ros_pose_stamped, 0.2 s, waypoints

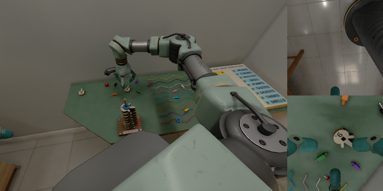R 581 -243 90, -1 0 -100, 82 -57 -1, 55, tips 0 -35 137, 31 17 137, -31 18 137. L 348 241 339, 0 0 -100, 0 -100 0, 142, tips 0 82 147, 71 -41 147, -71 -41 147. Base. Head -34 50. Camera 90 -43 599, 52 -36 -77, -56 -83 0
right_pose: {position: {x: 0.5813, y: -0.2425, z: 0.0905}, orientation: {x: -0.887, y: -0.462, z: 0.003, w: 0.002}}
right_gripper: {position: 0.0548}
right_thumb: {thumb_x: 0.0000, thumb_y: -0.0353, thumb_z: 0.1366}
right_index: {index_x: 0.0307, index_y: 0.0174, index_z: 0.1372}
right_middle: {middle_x: -0.0308, middle_y: 0.0178, middle_z: 0.1371}
left_pose: {position: {x: 0.3480, y: 0.2406, z: 0.3395}, orientation: {x: 1.000, y: 0.000, z: 0.000, w: 0.000}}
left_gripper: {position: 0.1421}
left_thumb: {thumb_x: 0.0000, thumb_y: 0.0820, thumb_z: 0.1466}
left_index: {index_x: 0.0711, index_y: -0.0410, index_z: 0.1465}
left_middle: {middle_x: -0.0711, middle_y: -0.0410, middle_z: 0.1465}
base: {forward: 0.0000, left: 0.0000, turn_left: 0.000}
head: {pan: -0.599, tilt: 0.877}

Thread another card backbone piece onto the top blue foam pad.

right_pose: {position: {x: 0.5829, y: -0.2431, z: 0.0546}, orientation: {x: -0.887, y: -0.462, z: 0.001, w: 0.000}}
right_gripper: {position: 0.0550}
right_thumb: {thumb_x: 0.0000, thumb_y: -0.0351, thumb_z: 0.1365}
right_index: {index_x: 0.0309, index_y: 0.0176, index_z: 0.1373}
right_middle: {middle_x: -0.0311, middle_y: 0.0180, middle_z: 0.1372}
left_pose: {position: {x: 0.3481, y: 0.2408, z: 0.3394}, orientation: {x: 1.000, y: 0.000, z: 0.000, w: 0.000}}
base: {forward: 0.0001, left: 0.0001, turn_left: 0.000}
